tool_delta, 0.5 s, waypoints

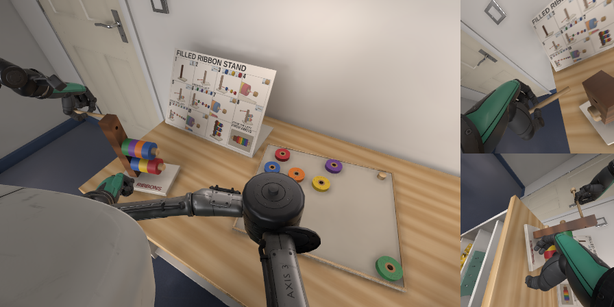R -289 513 321, 30 90 31, -57 -9 82, 57, tips 15 11 125, 24 83 125, 6 83 125, -10 40 66, -21 39 59. L -447 397 551, 0 100 2, -24 2 -97, 0, tips 17 -35 106, 19 -54 108, 6 -45 63, -10 -43 56, -22 -42 51. Base. Camera 601, -3 72 69, 100 4 0

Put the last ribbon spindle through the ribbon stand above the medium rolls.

R498500500500500500499t500500500m500500500r500500499l500500500 L501545496499500499501t502491496i502509495m500500500r500500500l500500500 B500500500
